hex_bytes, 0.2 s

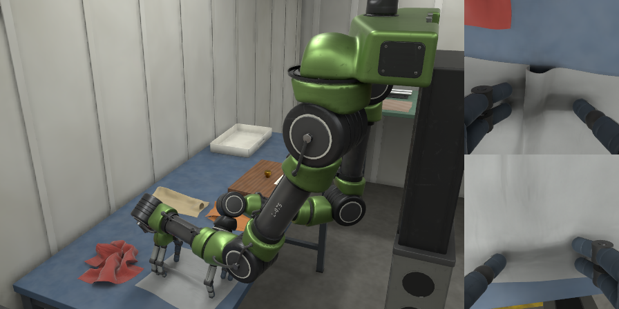R -45 813 1012, 0 100 1, 48 -1 88, 68, tips 0 -45 145, 12 39 146, -12 41 146. L -205 813 1103, 0 100 -1, 48 1 88, 62, tips 0 41 145, 12 -38 147, -12 -38 146. Base. Camera 1690, 0 38 93, 100 1 0

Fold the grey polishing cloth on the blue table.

80181D8018008008007E58008248018008008008007F480080C81E801800800800CD280073A7CB8008967E58008997E5800800800
